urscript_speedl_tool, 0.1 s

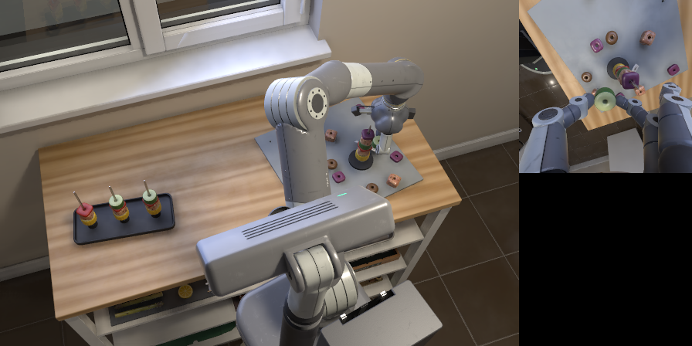R 348 1229 908, 1 100 6, 10 -6 99, 34, tips 0 -31 176, 30 103 173, 0 27 178, -30 107 171. Base. Camera 2266, 0 84 54, 100 0 0

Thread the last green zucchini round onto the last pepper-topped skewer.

speedl(in_tool([0.272, -0.034, -0.070, 0.00, 0.00, 0.00]), a=5)
rq_move(222)
set_thumb([0.000, 0.000, 0.000])
set_index([0.000, 0.000, 0.000])
set_middle([0.000, 0.000, 0.000])
set_ring([0.000, 0.000, 0.000])
set_base([0.000, 0.000, 0.00])
